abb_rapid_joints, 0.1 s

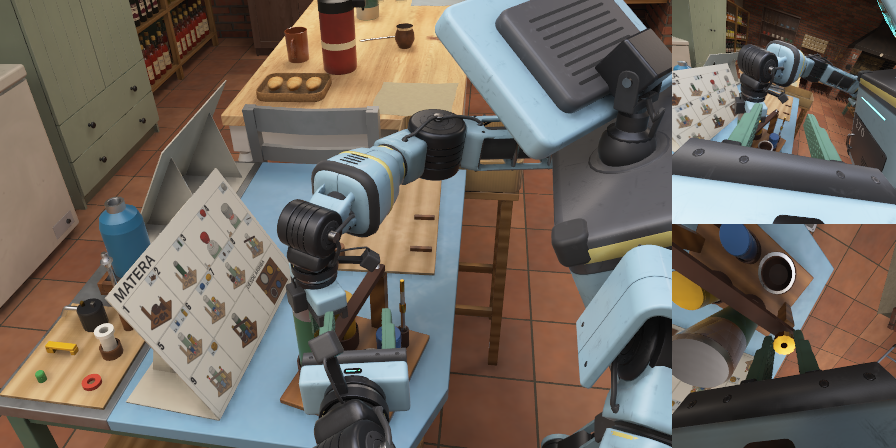R joints 120 -13 -92 56 -83 90 -151, 511 126 194, 0 0 -100, -64 77 0, 27. L joints 43 51 17 117 -49 75 -36, 407 281 384, 20 -98 -7, -98 -21 5, 57. Torso joints 430. Base. Camera 254 812 909, 25 -78 -57, -96 -25 -8
T_ROB_R: MoveAbsJ [120.3,-12.7,-92.3,56.4,-82.8,90.4,-150.7], vmax, fine, tool0;
T_ROB_R: g_MoveTo 26.9;
T_ROB_L: MoveAbsJ [42.8,51.2,17.3,116.7,-49.4,75.1,-35.8], vmax, fine, tool0;
T_ROB_L: g_MoveTo 57.0;
Set_torso [429.7];
Set_base [0.0,0.0,0.0];

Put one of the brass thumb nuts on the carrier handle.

T_ROB_R: MoveAbsJ [119.9,-12.4,-92.6,56.9,-83.0,89.9,-150.5], vmax, fine, tool0;
T_ROB_R: g_MoveTo 15.9;
